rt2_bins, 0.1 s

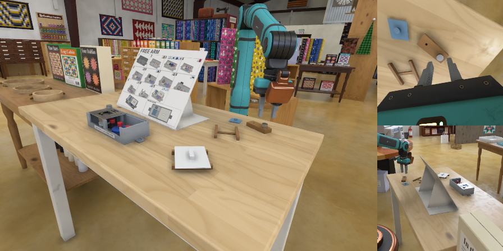R 479 248 68, 0 0 -100, -50 87 0, 34. Base. Camera 1200 398 277, -78 -52 -36, -56 83 4

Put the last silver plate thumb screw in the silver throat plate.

0 127 127 122 128 128 128 176 128 128 128
